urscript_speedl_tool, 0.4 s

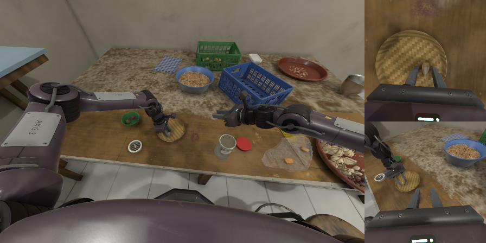R 169 443 390, -57 58 58, 71 0 70, 26. L -90 645 412, 27 96 -4, -15 0 -99, 36. Base. Head 5 52. Camera 668, 0 79 61, 100 0 0

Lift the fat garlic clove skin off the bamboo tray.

speedl(in_tool([0.000, 0.000, 0.000, 0.00, 0.00, 0.00]), a=5) # right
rq_move(195) # right
speedl(in_tool([-0.001, 0.001, 0.004, 0.00, 0.00, 0.00]), a=5) # left
rq_move(183) # left
set_base([0.000, 0.000, 0.000])
set_head([0.00, 0.00])
